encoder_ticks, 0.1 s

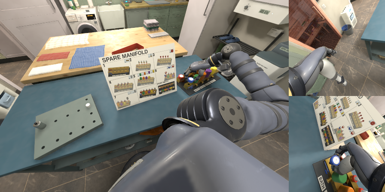R joints 115 133 -99 102 106 -81 -55, 216 -599 98, 0 0 -100, 92 40 0, 30, tips 15 24 124, 24 69 125, 6 69 125, -10 42 56, -22 42 51. L joints 58 134 -56 123 96 -53 30, 297 558 239, 0 0 -100, -88 -48 0, 96, tips 15 12 123, 21 -106 124, 4 -106 125, -12 -107 122, -28 -104 102. Torso joints 681. Base. Head -45 52. Camera 102 -53 525, 43 -43 -79, -71 -70 0
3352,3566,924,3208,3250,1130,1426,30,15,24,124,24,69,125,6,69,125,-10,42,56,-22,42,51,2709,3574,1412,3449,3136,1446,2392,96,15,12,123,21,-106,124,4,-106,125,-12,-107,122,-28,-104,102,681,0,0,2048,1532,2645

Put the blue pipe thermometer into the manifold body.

3354,3569,913,3207,3246,1139,1419,15,17,44,118,23,60,123,6,58,121,-10,42,56,-21,41,52,2709,3574,1411,3449,3135,1447,2392,96,15,12,123,21,-106,124,4,-106,125,-12,-107,122,-28,-104,102,681,0,0,2048,1533,2645
